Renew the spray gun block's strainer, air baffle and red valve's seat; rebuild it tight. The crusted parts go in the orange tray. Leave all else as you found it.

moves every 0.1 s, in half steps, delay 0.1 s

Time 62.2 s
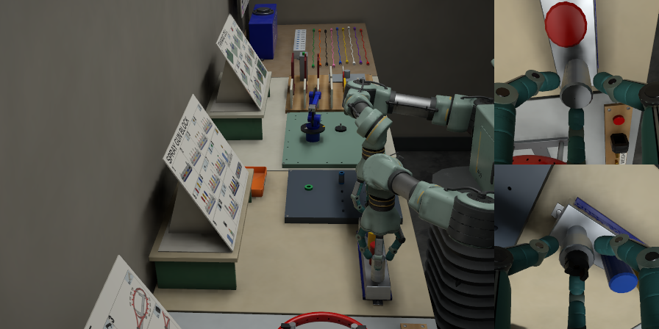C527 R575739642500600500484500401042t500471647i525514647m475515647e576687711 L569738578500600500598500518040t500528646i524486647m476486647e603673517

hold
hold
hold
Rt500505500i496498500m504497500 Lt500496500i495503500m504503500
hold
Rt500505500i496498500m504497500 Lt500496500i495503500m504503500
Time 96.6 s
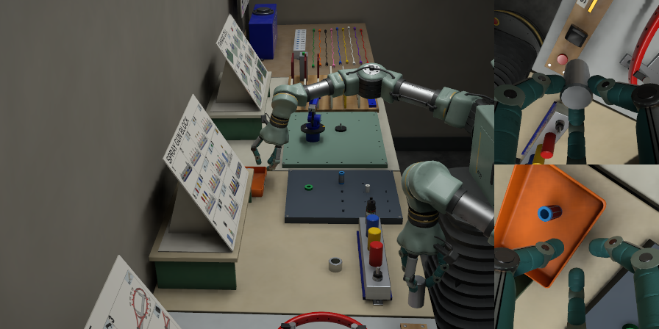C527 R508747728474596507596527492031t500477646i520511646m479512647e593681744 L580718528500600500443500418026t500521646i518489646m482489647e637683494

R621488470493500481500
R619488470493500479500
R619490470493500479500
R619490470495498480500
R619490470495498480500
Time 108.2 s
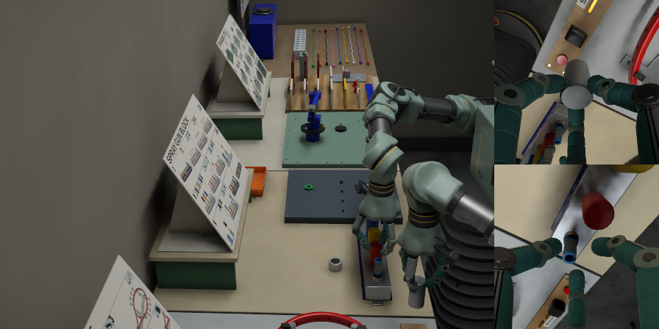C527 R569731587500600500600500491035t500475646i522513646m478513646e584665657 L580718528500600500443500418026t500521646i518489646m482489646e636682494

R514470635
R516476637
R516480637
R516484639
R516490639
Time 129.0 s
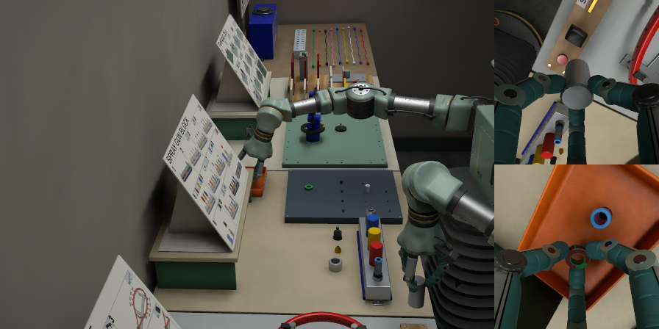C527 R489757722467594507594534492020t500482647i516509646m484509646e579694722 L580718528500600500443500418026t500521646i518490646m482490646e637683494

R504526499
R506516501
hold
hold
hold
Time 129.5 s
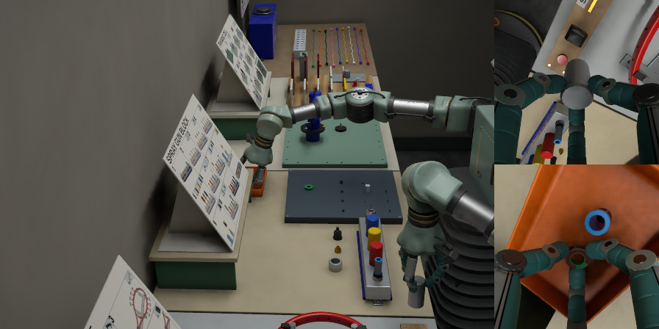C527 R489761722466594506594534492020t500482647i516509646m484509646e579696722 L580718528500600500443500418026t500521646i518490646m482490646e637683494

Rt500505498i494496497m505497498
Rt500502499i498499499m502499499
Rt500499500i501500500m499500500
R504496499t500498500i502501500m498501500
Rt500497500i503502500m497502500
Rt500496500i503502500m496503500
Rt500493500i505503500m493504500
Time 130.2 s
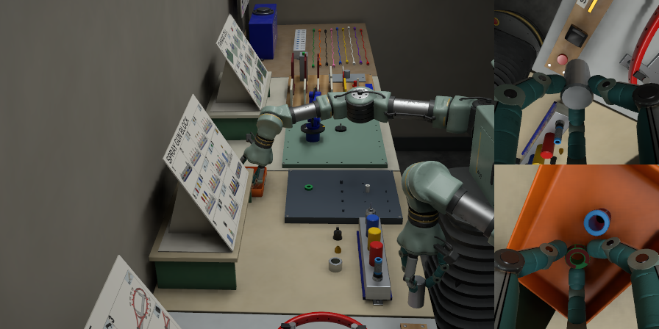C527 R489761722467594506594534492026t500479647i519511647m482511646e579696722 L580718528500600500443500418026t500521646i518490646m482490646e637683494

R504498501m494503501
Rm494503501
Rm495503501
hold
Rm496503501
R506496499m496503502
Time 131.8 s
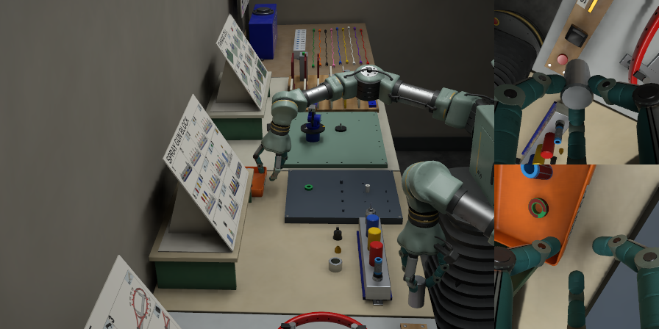C527 R510750715481598504593519467038t500473647i523513647m476514647e588682736 L580718528500600500443500418026t500521646i518490646m482490646e637683494

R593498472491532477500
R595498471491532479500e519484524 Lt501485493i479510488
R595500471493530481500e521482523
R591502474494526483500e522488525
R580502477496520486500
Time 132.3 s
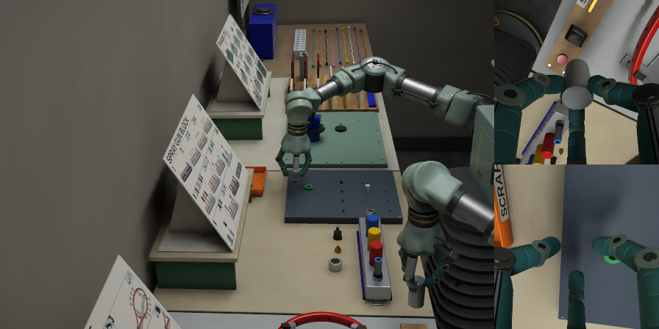C527 R529750709495600501585505447038t500473647i523513647m476514647e593679742 L580718528500600500443500418026t500521646i518490646m482490646e637683494

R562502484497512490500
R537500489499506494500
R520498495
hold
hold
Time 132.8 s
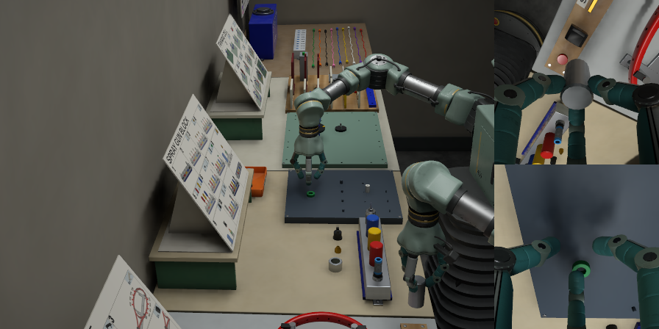C527 R537750707500600500582500443038t500473647i523513647m476514647e595678745 L580718528500600500443500418026t500521646i518490646m482490646e637682494

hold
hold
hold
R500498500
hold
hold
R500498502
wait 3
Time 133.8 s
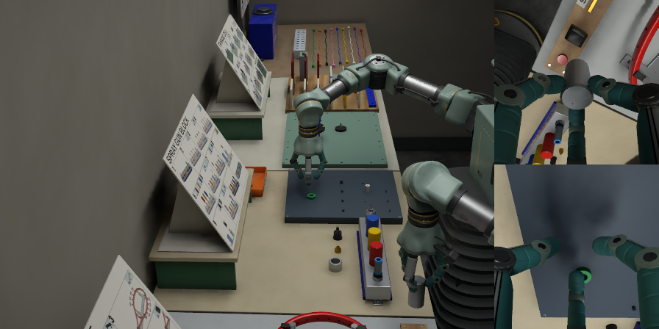C527 R536750706500600500582500443038t500473647i523513647m476514647e595678745 L580718528500600500443500418026t500521646i518490646m482490646e637682494

R504498483500488500500
R505498463500474500500
R507498443500454500500
R507498434500444500500
R506498437498446500500
R505498449498458500500
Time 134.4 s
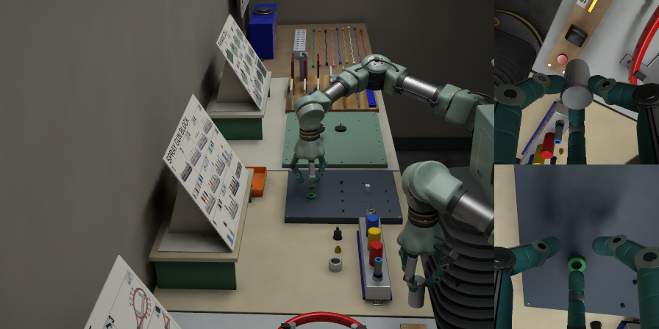C527 R537750698500600500593500464038t500473647i523513647m476514647e591677740 L580718528500600500443500418026t500521646i518490646m482490646e637682494

R506498467498474500500
hold
hold
Lt501485493i480512488m521511488
hold
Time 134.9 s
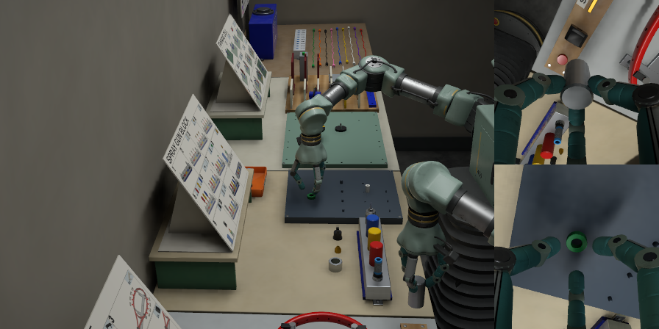C527 R537750692500600500598500479038t500473647i523513647m476514647e590677738 L580718528500600500443500418026t500521646i518490646m482490646e637682494

hold
R502498502500514500500
R502500502500526500500
R502502502500540500500
R502504502500548500500
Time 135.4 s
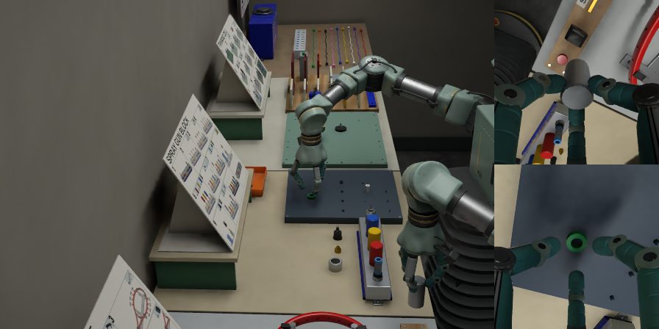C527 R537750692500600500596500471038t500473647i523513647m476514647e590678738 L580718528500600500443500418026t500521646i518490646m482490646e637682494

R502504502500554500500
R502504502500556500500
R502506502500558500500
R502508502500556500500
R502518502500546500500 Lt501485493i479511488
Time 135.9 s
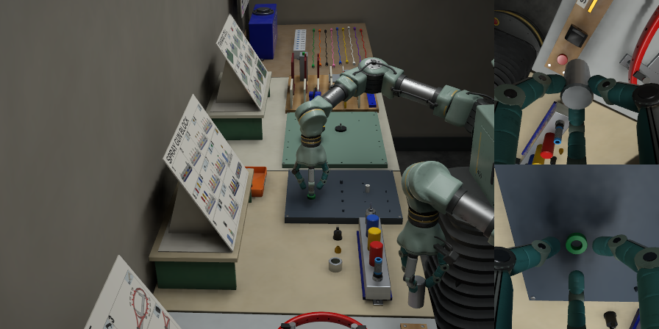C527 R537752692500600500578500438038t500473647i523513647m476514647e590680738 L580718528500600500443500418026t500521646i518490646m482490646e637682494

R502526502500534500500
R503530504500520500500
R502526502
R502516502
hold
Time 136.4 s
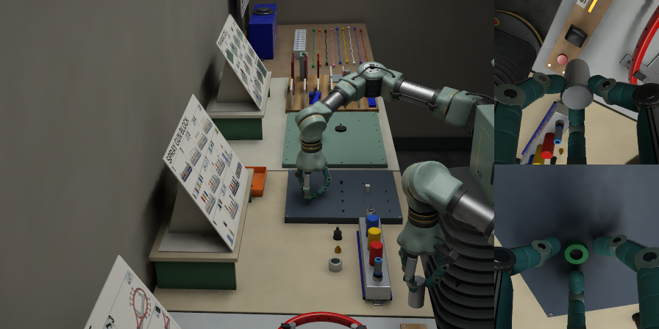C527 R537757692500600500564500423038t500473647i523513647m476514647e589683738 L580718528500600500443500418026t500521646i518490646m482490646e637682494

hold
Rt500504500i496498500m504498500
Rt500505500
Rt500505500i496498500m504498500
Rt500505500i496498500m504498500
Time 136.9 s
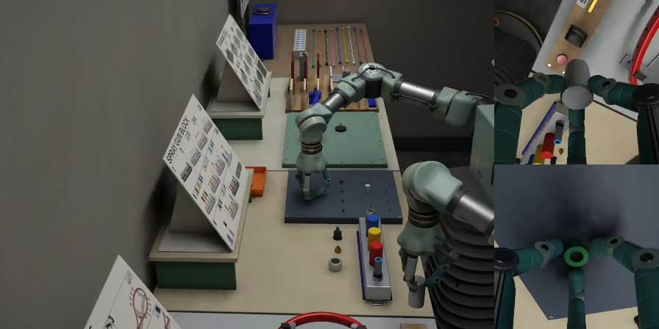C527 R537757692500600500564500423030t500477647i520512647m480512647e589683738 L580718528500600500443500418026t500521646i518490646m482490646e637682494

Rt500505500i496498500m504498500
Rt500505500i496498500m504498500
Rt500505500i496497500m504498500
R504502501500500500500t500501499i499499499m501499499
Rt500504498i495497497m505497497
Rt500507496i491495495m509495495
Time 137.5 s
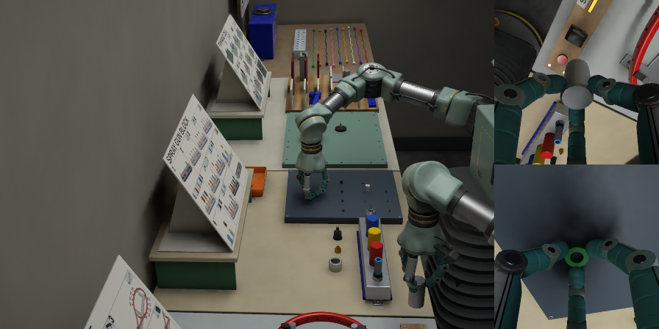C527 R537757692500600500564500423023t500482647i517510647m483510647e589683738 L580718528500600500443500418026t500521646i518490646m482490646e637682494

R504498501t500507497i492495496m508495496
R506484497500498500500
R511466490500496500500
R523442473500488500500
R536424455500480500500
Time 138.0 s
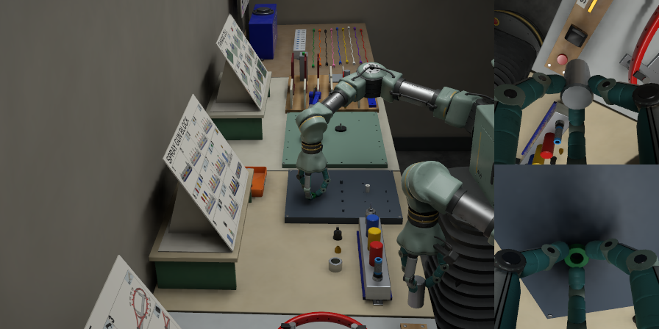C527 R538755691500600500565500424021t500482646i516509646m484510646e589681738 L580718528500600500443500418026t500521646i518490646m482490646e637682494

R548416439500470500500
R555414430500464500500
R559420426500460500500
R562424421500458500500
R566430419500456498500
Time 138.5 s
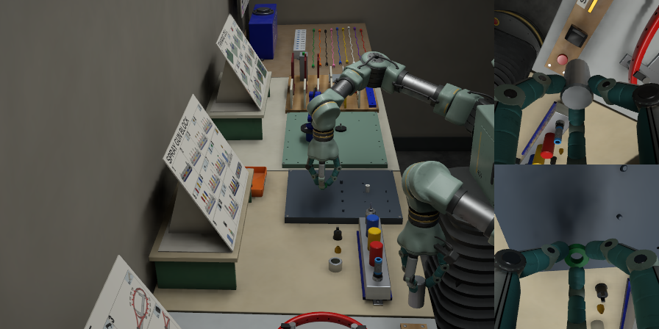C527 R547739678500600500580500440021t500482646i516509646m484509646e590670734 L580718528500600500443500418026t500521646i518490646m482490646e637682494

R568436416500454500500
R569446412500454498500e491456449
R571456410498456500500
R572470406498458498500
R574484405498460500500
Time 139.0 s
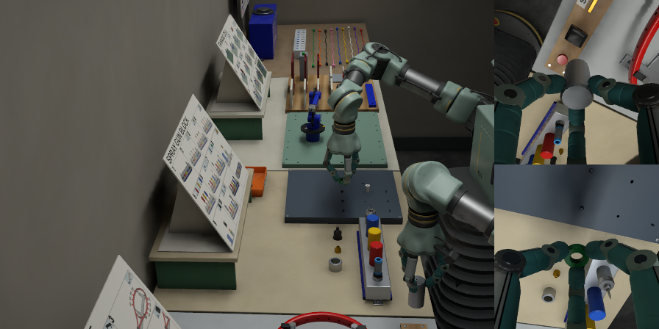C527 R561728660500600500595500468021t500482646i516509646m484509646e588661724 L580718528500600500443500418026t500521646i518490646m482490646e637682494

R571504410500464500500
R562520421500472500500
R548528439500480498500
R535528459498486498500
R521518479
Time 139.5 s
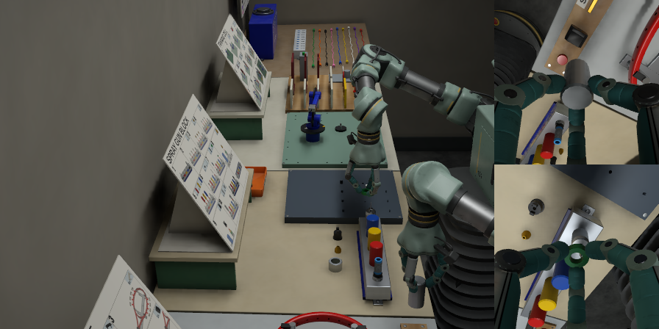C527 R573730644500600500599500489021t500482646i516509646m484509646e583662712 L580718528500600500443500418026t500521646i518490646m482490646e637682494

hold
hold
hold
hold
R502510502
R502522502
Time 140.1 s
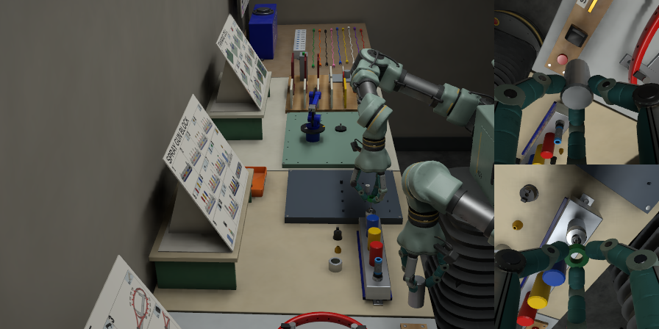C527 R575732642500600499600500491021t500482646i516509646m484509646e583663711 L580718528500600500443500418026t500521646i518490646m482490646e637682494

R502532502
R502532502
R502528502
R502522502500500502500
hold
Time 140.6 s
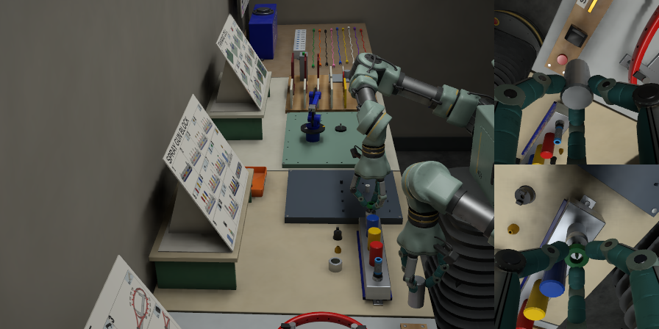C527 R575738642500600499600500491021t500482646i516509646m484509646e581667711 L580718528500600500443500418026t500521646i518490646m482490646e637682494

hold
hold
Lt501485494i479510489m521512488
hold
hold
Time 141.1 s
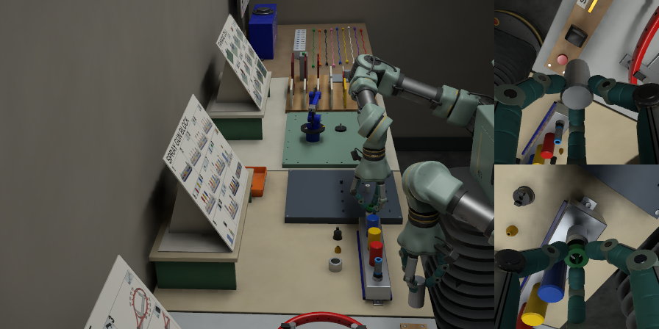C527 R575739641500600500600500491020t500482646i516509646m484509646e581667711 L580718528500600500443500418026t500522646i518490646m482490646e637682494

R501500504
R501500506
hold
R501500506
R501500506
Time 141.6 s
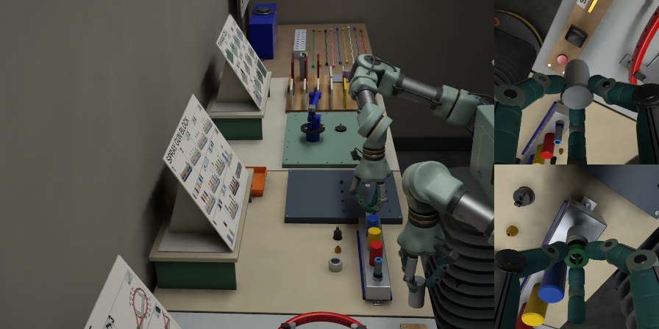C527 R575739642500600500600500491020t500483646i516509646m484509646e581667711 L580718528500600500443500418026t500522646i518490646m482490646e637682494

hold
hold
R502498502
R502500502
hold
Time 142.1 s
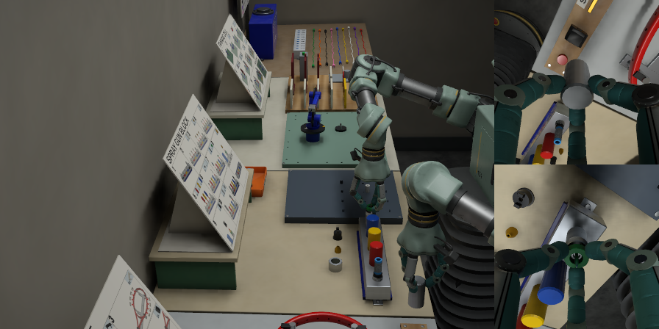C527 R574739642500600500600500491021t500482646i516509646m484509646e581667711 L580718528500600500443500418026t500522646i518490646m482490646e637682494

hold
Ri494495497m507495497
hold
hold
R502504502
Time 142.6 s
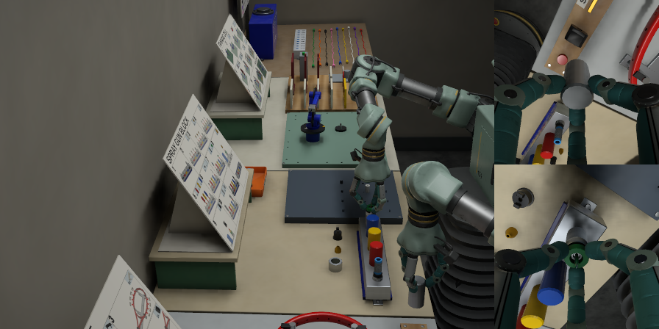C527 R574739642500600500600500491021t500482646i516509646m483509646e581667711 L580718528500600500443500418026t500522646i518490646m482490646e637682494

R502510502
hold
hold
hold
Rt500505498i496496498m505496498 Lt501485493i480511489m522511488
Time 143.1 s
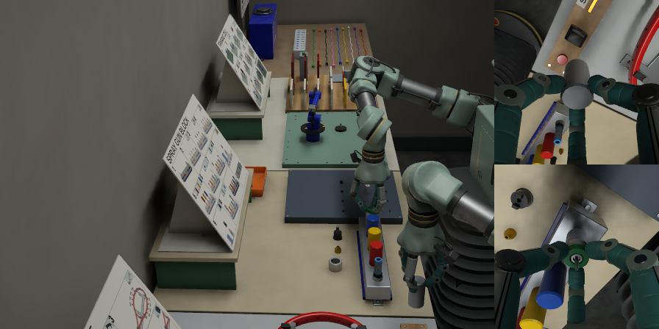C527 R574741642500600500600500491021t500482646i516509646m484509646e581668711 L580718528500600500443500418026t500522646i518490646m482490646e637682494

Rt500502499i498499499m502499499
Rt500499500i501500500m499500500
Rt500498500i502501500m498501500
Rt500497500i503502500m497502500
Rt500496500i504502500m496502500
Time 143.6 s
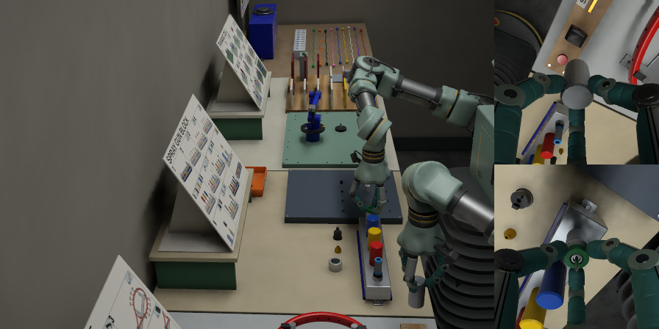C527 R574741642500600500600500491025t500480646i518511646m481511646e581668711 L580718528500600500443500418026t500522646i518490646m482490646e637682494

Rt500493500i505503500m495503500
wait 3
Ri501500500
Ri501500501
R502494502
R502478502
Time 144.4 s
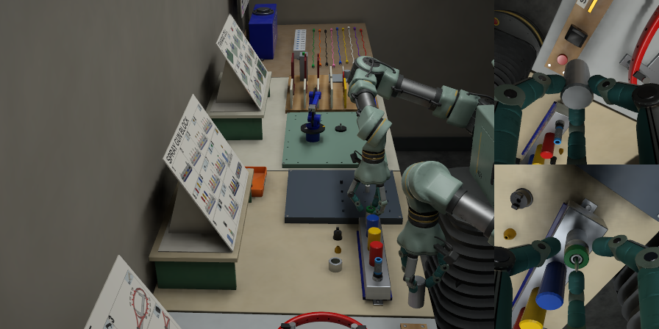C527 R574741642500600500600500491038t500473646i523513646m477513646e581668711 L580718528500600500443500418026t500522646i518490646m482490646e637682494

R502458502
R500446500
R494444497
R476456485
R454470470
